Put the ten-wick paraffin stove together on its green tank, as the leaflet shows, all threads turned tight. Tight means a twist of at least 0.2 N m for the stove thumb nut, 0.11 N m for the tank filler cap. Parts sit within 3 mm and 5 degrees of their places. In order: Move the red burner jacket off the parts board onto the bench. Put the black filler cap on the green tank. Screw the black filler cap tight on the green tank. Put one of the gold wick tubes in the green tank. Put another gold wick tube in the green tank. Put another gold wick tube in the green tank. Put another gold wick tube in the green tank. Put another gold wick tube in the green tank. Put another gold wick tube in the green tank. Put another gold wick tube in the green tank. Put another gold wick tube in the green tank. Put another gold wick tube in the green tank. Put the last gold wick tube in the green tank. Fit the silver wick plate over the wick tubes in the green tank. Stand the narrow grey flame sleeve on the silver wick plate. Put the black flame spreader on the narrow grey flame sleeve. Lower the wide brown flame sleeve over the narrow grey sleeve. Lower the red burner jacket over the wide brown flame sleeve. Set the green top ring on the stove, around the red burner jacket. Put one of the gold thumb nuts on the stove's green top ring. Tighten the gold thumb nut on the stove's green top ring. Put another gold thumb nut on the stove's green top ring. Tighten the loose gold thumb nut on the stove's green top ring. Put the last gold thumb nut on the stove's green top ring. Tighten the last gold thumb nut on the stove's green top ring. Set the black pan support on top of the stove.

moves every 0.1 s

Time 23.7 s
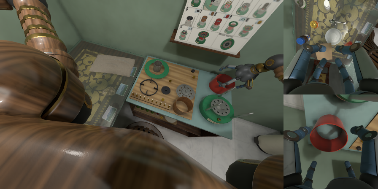C565 R680661360504595532439478576168t500406679i594500679m500594679r405500679e669589235 L327587292500600500576500565050t500535679i535500678m500465678r466500678e396541364

R467474492502502499500t500513500i489500500m500489500r511500500
R458478493503503499500i489500500m500489500r511500500
R454494502503504499500i489500500m500489500r511500500e499503502
R452512513504504499500t500503500i489500500m500489500r511500500e496511514
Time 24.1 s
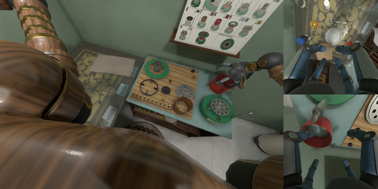C565 R665654360508593535442476578145t500417679i583500679m500582679r417500679e670588231 L327587292500600500576500565050t500535679i535500678m500465678r466500678e397541364

R453520522505505499500t500504500i489500500m500489500r512500500
R454520525507507499500t500506500i489500500m500489500r512500500
R455518526508507498500t500508500i488500500m500488500r512500500
R456518526509507498500t500508500i488500500m500488500r512500500e485527527
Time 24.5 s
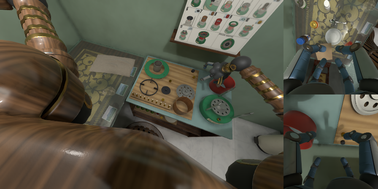C565 R642664372515589544450469581122t500425679i567500679m500567679r433500679e666599241 L327587292500600500576500565050t500535679i535500678m500465678r466500678e397541364

R462520531508507499500t500508500i488500500m500488500r512500500e482525532
R470522537507506499500t500511500i488500500m500488500r512500500e480524536
R482524543505504499500t500512500i487500500m500487500r512500500e479519539
R493524547504502499500t500512500i487500500m500487500r513500500e479513541
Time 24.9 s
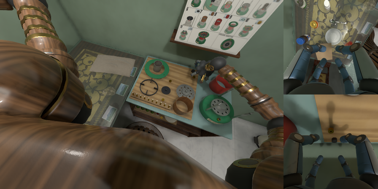C565 R632674390520585550456463581093t500439679i552500679m500552679r448500679e658608256 L327587292500600500576500565050t500535679i535500678m500465678r466500678e397542364

R502522548t500513500i487500500m500487500r513500500e479507541
R507521545t500513500i494500500m500494500r506500500e480503539
R507517535t500513500i495500500m500495500r505500500
R505512524t500503499i495500499m500495499r505500499
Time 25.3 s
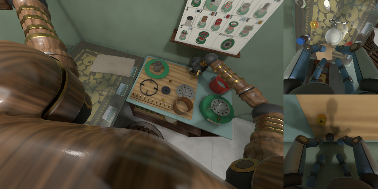C565 R633683408520584550456462581068t500455679i543500679m500542679r457500679e649610272 L327587292500600500576500565050t500535679i535500678m500465678r466500678e397541363

R504505512t500505498i488500497m500489497r511500497
Rt500502499i498500499m500498499r502500499
Rt500507499i495500498m500495498r505500498
Rt500500501i505500502m500505502r495500502
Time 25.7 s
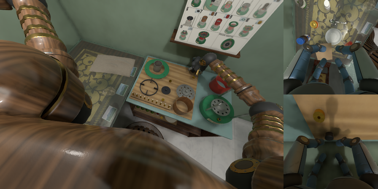C565 R634683410520584551456462581059t500458678i537500678m500537678r463500677e648610275 L327587292500600500576500565050t500535679i535500678m500465678r466500678e397541363

Ri502500501m500502501r498500501
Rt500500501i504500502m500505502r495500502
Ri502500500m500503500
Ri502500500m500502500
R501500498
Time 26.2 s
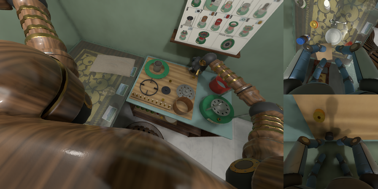C565 R634683410520584551456462581062t500459679i541500679m500541679r459500679e648610274 L327587292500600500576500565050t500535679i535500678m500465678r466500678e397541363

R503505497
R504510497
R503511498
R501510498
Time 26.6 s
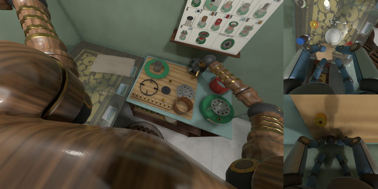C565 R635688410520584551456462581062t500459679i541500679m500541679r459500679e647612274 L327587292500600500576500565050t500535679i535500678m500465678r466500678e397541363

R501506498
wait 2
R500499499
Rt500503500i497500500m500497500r504500500
Rt500505500i495500500m500495500r506500500
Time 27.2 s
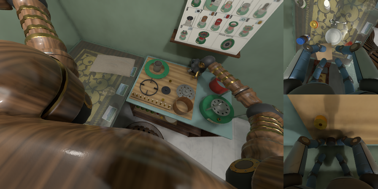C565 R635689410520584551456462581061t500460679i541500679m500541679r459500679e647613274 L327587292500600500576500565050t500535679i535500678m500465678r466500678e397541363

Rt500505500
Rt500505500i495500500m500495500r506500500
Rt500501500i499500500m500499500r503500499
Rt500504498i494500498m500494498r507500497
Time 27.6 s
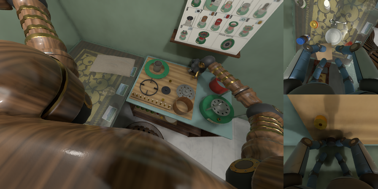C565 R635689410520584551456462581050t500465679i536500679m500535679r466500679e647613274 L327587292500600500576500565050t500535679i534500678m500465678r466500678e397541363

Rt500507497i490500496m500490496r510500496
Rt500508496i488500495m500489495r511500495
R499498499t500506498i490498496
R494492497t500506498i492495497m500496499
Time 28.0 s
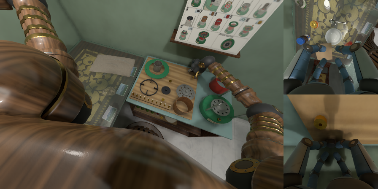C565 R635689410520584551456462581036t500469677i531504677m500525674r477500674e647613274 L327587292500600500576500565050t500535679i535500678m500465678r466500678e397541363

R486485495r501500500e501495503
R473483492i493493498e500495505
R460485490e497499506
R454486489t500504498i494493498m500501500r499500501e494502508
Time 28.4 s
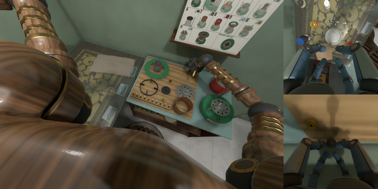C565 R623682407520584551456461581035t500469678i531503678m500523674r478500674e647612274 L327587292500600500576500565050t500535679i535500678m500465678r466500678e397541363

R455486488i495493498m500503501r498500501e493502509
R456488483t500503499i496494499m500504502r497500502e493504507
R458492478t500503499i497494499m500504502r497500502e494506504
R461499473e494510499
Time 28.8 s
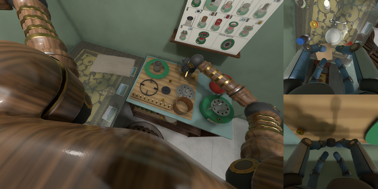C565 R604677400520584551456461581039t500468678i532502678m500527676r475500676e645614275 L327587292500600500576500565050t500535679i535500678m500465678r466500678e397541363

R464506470t500503499r498500500e494513496
R469516472t500502499i497496498m500502500r498500500
R475525477
R486524487
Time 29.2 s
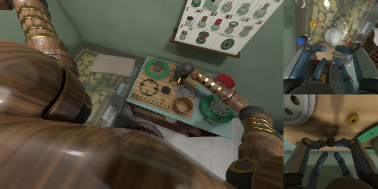C565 R590684389520584551456461581042t500467678i533501678m500529676r473500676e642621272 L328587292500600500576500565050t500535679i535500678m500465678r466500678e397541364

R495518494t500505498i493496497m500497499r502500499
R499509498t500507497i490496496m500495498r505500498
R500502498m500494498
R501499499t500507497i490496496r504500498
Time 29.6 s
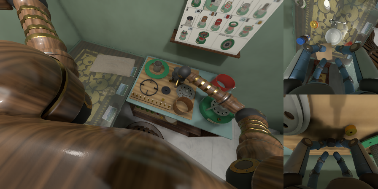C565 R588689387520584551456461581037t500468678i532501678m500525675r477500675e641624271 L328587292500600500576500565050t500535679i535500678m500465678r466500678e397541364

Rr502500499
Rt500506498i492495497m499500500
Rt500505498i493494497m500501501r499500501
Rt500502499i496497498m500501500
Rt500500499i499500500m501500500r500500499
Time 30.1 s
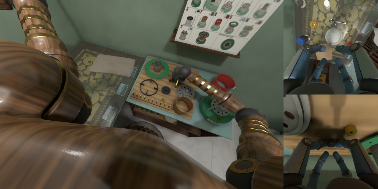C565 R589689387520584551456461581035t500469678i532502678m500524675r478500674e641624271 L328587292500600500576500565050t500535679i535500678m500465678r466500678e397541364

Rt500499500i501500500m500501500r499500500
Rt500499500i502500500m500502500r498500500
Rt500498500i502499500m500503500r497500500
Rt500497500i503499500m500503500r497500500
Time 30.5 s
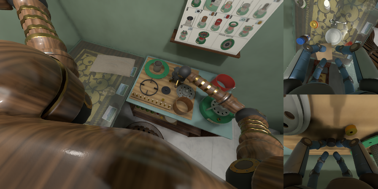C565 R589689387520584551456462581039t500466678i534503678m500525674r476500674e641624271 L328587292500600500576500565050t500535679i535500678m500465678r466500678e397541364

Rt500493500i507498500m500510502r489500502
Rm500512503r487500503
Rt500496501i504499501m500511504r488500504
Ri501499501m500507503r492500503
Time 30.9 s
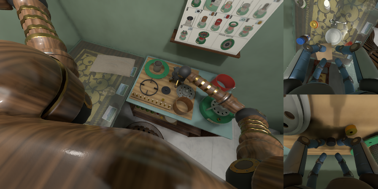C565 R589689387520584551456462581057t500460678i541501678m500536677r464500677e641624271 L328587292500600500576500565050t500535679i535500678m500465678r466500678e397541364

R500496499
R500490499i500499500m500502500r497500501
R500487499m500502500e503492505
R500488498
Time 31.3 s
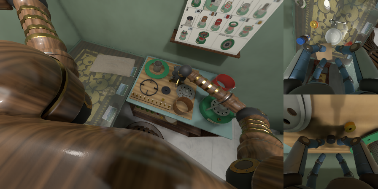C565 R589686388520584551456461581061t500459679i541500679m500540679r460500679e642622272 L328587292500600500576500565050t500535679i535500678m500465678r466500678e397541364

R501491498
R501495499
hold
hold
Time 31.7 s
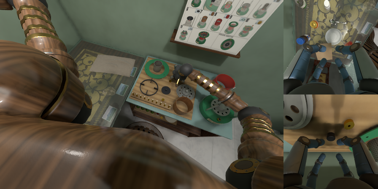C565 R588684387520584551456461581062t500459679i541500679m500541679r459500679e642621272 L328587292500600500576500565050t500535679i535500678m500465678r466500678e397541364

hold
Re502493505
Re506482510
Re509474513
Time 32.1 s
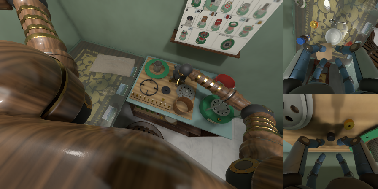C565 R588684387520584551456461581062t500459679i541500679m500541679r459500679e644618274 L328587292500600500576500565050t500535679i535500678m500465678r466500678e397541364

Re509471515
Re507471515
Re506470515
Re504469516
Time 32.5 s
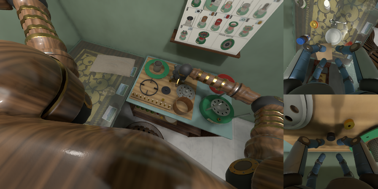C565 R588684387521583551456461581062t500459679i541500679m500541679r459500679e647605280 L328587292500600500576500565050t500535679i535500678m500465678r466500678e397541363

Re503469516
Re501470516
Re500469516
Re498470516
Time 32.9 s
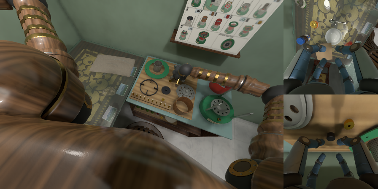C565 R588684387520583551456461581062t500459679i541500679m500541679r459500679e649591286 L328587292500600500576500565050t500535679i535500678m500465678r466500678e397541363

Re497471515
Re495471516
R501499499e495474514
Re496485509
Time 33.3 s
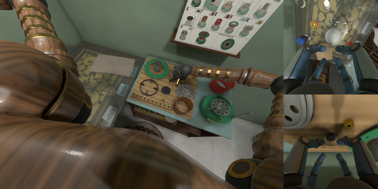C565 R588684387520584551456461581062t500459679i541500679m500541679r459500679e647579292 L328587292500600500576500565050t500535679i535500678m500465678r466500678e397541363

hold
hold
R501500496495499502500t500501500i499500500m500499500r501500500
R502501493490498503500t500505500i495500500m500495500r505500500
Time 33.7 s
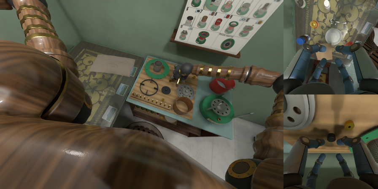C565 R589684387519585549456463582062t500459679i541500679m500541679r459500679e647577293 L328587292500600500576500565050t500535679i535500678m500465678r466500678e397541363

R502500496486497503500t500505500
R501500500483496504500t500505500i495500500m500495500r505500500
R499499502482496505500t500502500i498500500m500498500r501500500
R499500501482496506500t500504498i495500498m500495498r505500498
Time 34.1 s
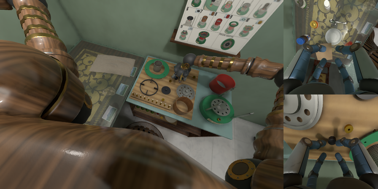C565 R588685386511596525452483586051t500465679i535500679m500535679r465500679e644571297 L327587292500600500576500565050t500535679i535500678m500465678r466500678e397541363

R498501499482495507500t500502500i498500500m500498500r502500500e487499513
R499502495483495506500t500502499i497500499m500497499r503500499
R498503495486496505500t500504499i494500498m500494498r506500498
R498504495490498504500t500500501i500500501m500500501r500500501
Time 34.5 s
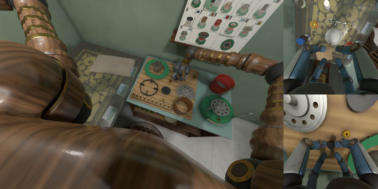C565 R587687384501600502448498585042t500469678i530500677m500530677r470500677e639573302 L328588292500600500576500565050t500535679i535500678m500465678r466500678e397542363

R499502497495499502500t500501500i499500500m500499500r501500500
Rt500498501i503500502m500502502r497500502
hold
Rm500501501
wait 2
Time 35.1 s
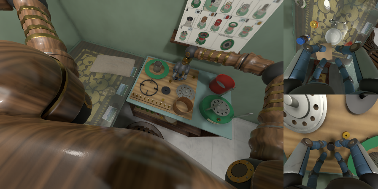C565 R587688383500600500447500585045t500468679i533500679m500532679r467500679e638575303 L328588292500600500576500565050t500535679i535500678m500465678r466500678e397542363

R501505500
R501510500
R500511500
R500510499501499500500
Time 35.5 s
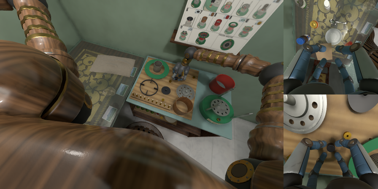C565 R587691384500600500447500585045t500468679i533500679m500532679r467500679e637577303 L328588292500600500576500565050t500535679i535500678m500465678r466500678e397542363

R500506498
hold
hold
Rt500502500i497500500m500497500r503500500
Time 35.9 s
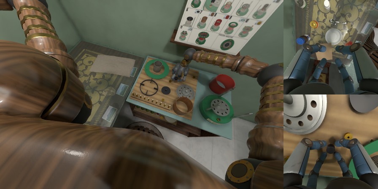C565 R587693383500600500446500584045t500468679i533500679m500532679r467500679e637578303 L328588292500600500576500565050t500535679i535500678m500465678r466500678e397542363

Rt500505500i495500500m500494500r506500500
Ri494500500
Rt500505500i494500500m500494500r506500500
Rt500505500i494500499m500494499r506500499
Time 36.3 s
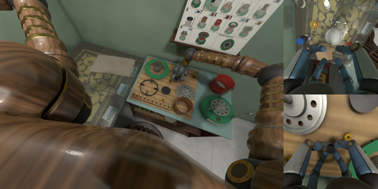C565 R587693383500600500446500584034t500473679i527500679m500527679r473500679e637578303 L328588292500600500576500565050t500535679i535500678m500465678r466500678e397542363

Rt500505500i494500499m500494499r506500499
Rt500505500i495500500m500494500r506500500
Rt500502499i496500498m500496498r504500498
Rt500506496i489500494m500489494r511500494
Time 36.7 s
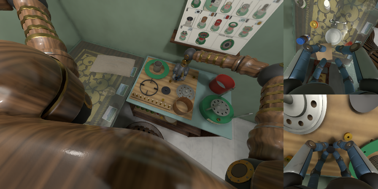C565 R587693384500600500446500584028t500476680i524500680m500524680r476500680e637578303 L328588292500600500576500565050t500535679i535500678m500465678r466500678e397542363

Rt500511493i483500490m500483490r517500490
R501498499t500512493m500483490r517501490
R502487496500499500500t500511494e501489502
R505474491500498500500
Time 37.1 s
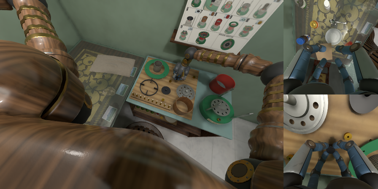C565 R587690383500600500446500584026t500477678i523500678m501522678r477500678e638575302 L328587292500600500576500565050t500535679i535500678m500465678r466500678e397541363

R511466479500493500500r516500491
R517464468500489500500
R521465463499488500500e527473471
R522465463499487501500e525471470 Le503501502
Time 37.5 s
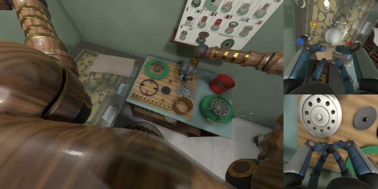C565 R594675371501600501435500576026t500477678i523500678m501522678r477500678e649564292 L328587292500600500576500565050t500535679i535500678m500465678r466500678e397541363

R521464464499487501500
R520464463499487500500
R520464463499487500500
R521465462499487500500e517473464
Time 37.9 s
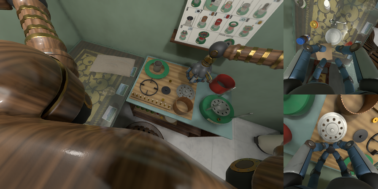C565 R603658354500600501420500560026t500477678i523500678m501522678r477500678e659551276 L327587292500600500576500565050t500535679i535500678m500465678r466500678e397541363

R522465462499487500500e515472462
R522466462499486500500e514474459
R525470461499485501500e513478455
R527473460499484501500
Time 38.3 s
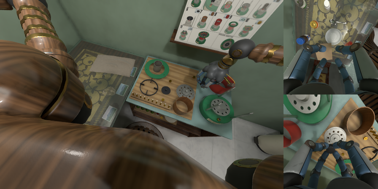C565 R613644337500600502409500541026t500477678i523500678m501522678r477500678e666539256 L327587292500600500576500565050t500535679i535500678m500465678r466500678e397541364

R529477459499483500500
R530481459499482500500i483501491m499484492r516499492e507487451
R530484459499481500500e505489450
R529486459499482500500e503491449
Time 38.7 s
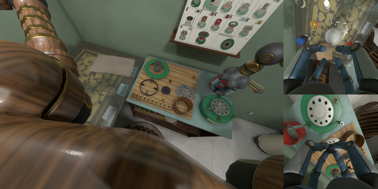C565 R624636322500600501401500517026t500477678i523500678m500522678r477499678e669533233 L327587292500600500576500565050t500535679i535500678m500465678r466500678e397541364

R527488456499483500500e500492448
R525491453499485500500e497493447
R522498451499486500500e495497448
R519508453499487500500e495503451
